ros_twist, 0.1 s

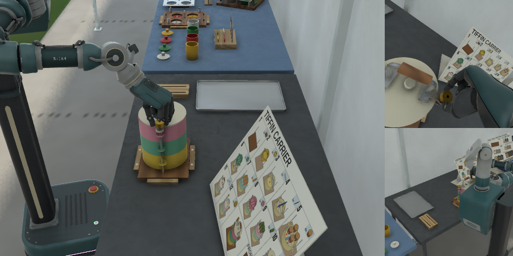R 384 -534 202, 0 0 -100, 91 -40 0, 10, tips 9 29 125, 20 62 126, 6 45 69, -10 42 61, -21 41 56. Base. Camera 250 -1507 867, 18 80 -58, 97 -23 -1

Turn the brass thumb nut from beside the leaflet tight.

twist: {linear: {x: 0.000, y: 0.000, z: 0.000}, angular: {x: 0.00, y: 0.00, z: 0.00}}
gripper: {position: 0.000}
thumb: {thumb_x: 0.000, thumb_y: 0.000, thumb_z: 0.000}
index: {index_x: 0.000, index_y: 0.000, index_z: 0.000}
middle: {middle_x: 0.000, middle_y: 0.000, middle_z: 0.000}
ring: {ring_x: 0.000, ring_y: 0.000, ring_z: 0.000}
little: {little_x: 0.000, little_y: 0.000, little_z: 0.000}
cmd_vel: {linear: {x: 0.000, y: 0.000}, angular: {z: 0.00}}
